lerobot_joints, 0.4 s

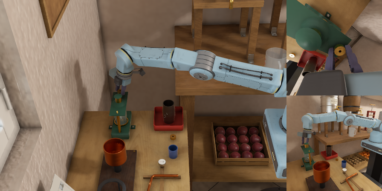R joints 7 75 -29 26 8 86 -94, 803 -161 167, 19 2 -98, 73 -67 13, 26. Torso joints 582. Camera 545 1181 1224, 10 -78 -62, -100 -7 -6
{"j1.pos": 7.4, "j2.pos": 74.8, "j3.pos": -28.8, "j4.pos": 26.5, "j5.pos": 8.0, "j6.pos": 85.6, "j7.pos": -93.9, "grip.pos": 36, "t1.pos": 582.3}

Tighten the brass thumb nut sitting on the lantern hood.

{"j1.pos": 4.7, "j2.pos": 74.9, "j3.pos": -36.1, "j4.pos": 28.3, "j5.pos": 15.3, "j6.pos": 82.1, "j7.pos": -48.2, "grip.pos": 24, "t1.pos": 582.1}
